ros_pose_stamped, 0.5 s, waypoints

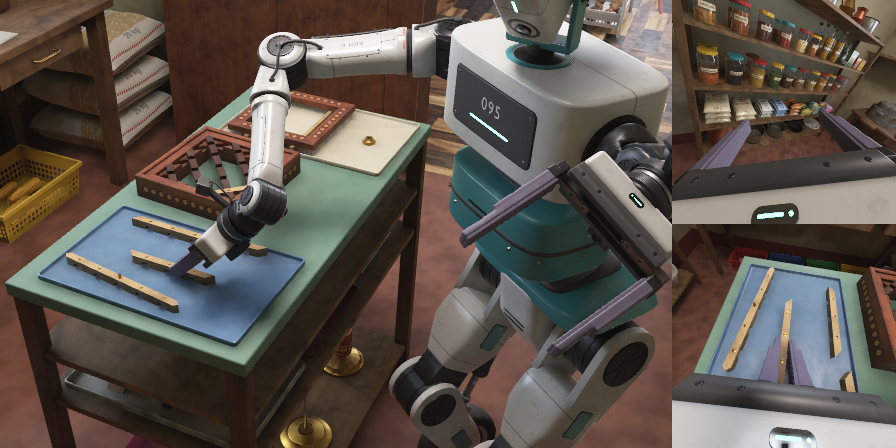R 577 -285 28, 43 -53 -73, -78 -62 0, 13. L 425 424 440, 95 8 -29, 20 -88 44, 128. Base. Camera 885 931 967, -38 -73 -57, -89 45 1
right_pose: {position: {x: 0.5769, y: -0.2852, z: 0.0278}, orientation: {x: 0.837, y: -0.404, z: 0.333, w: 0.158}}
right_gripper: {position: 0.0130}
left_pose: {position: {x: 0.4247, y: 0.4244, z: 0.4398}, orientation: {x: 0.774, y: 0.220, z: 0.582, w: 0.117}}
left_gripper: {position: 0.1280}
base: {forward: 0.0000, left: 0.0000, turn_left: 0.000}

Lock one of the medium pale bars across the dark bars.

right_pose: {position: {x: 0.5723, y: -0.2919, z: 0.0816}, orientation: {x: 0.841, y: -0.397, z: 0.334, w: 0.154}}
right_gripper: {position: 0.0000}
left_pose: {position: {x: 0.4245, y: 0.4245, z: 0.4398}, orientation: {x: 0.774, y: 0.220, z: 0.583, w: 0.117}}
base: {forward: -0.0003, left: 0.0000, turn_left: 0.000}
